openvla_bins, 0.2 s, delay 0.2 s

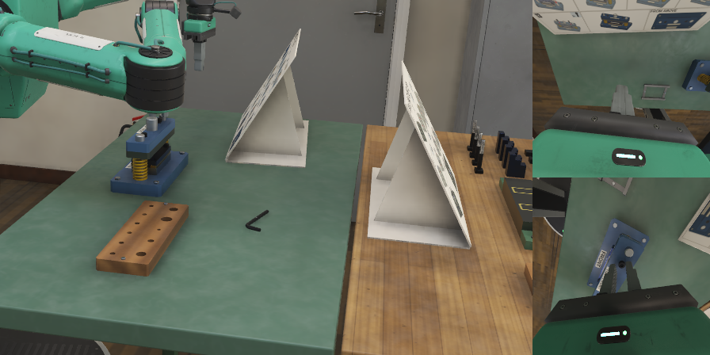R -240 -147 1701, -6 94 33, 89 -11 45, 18. L -174 -289 1972, -5 94 33, -27 31 -91, 0. Base. Camera 582, 5 -94 -34

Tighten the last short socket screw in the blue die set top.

128 128 129 133 44 98 42 128 128 128 128 128 128 0 128 128 128
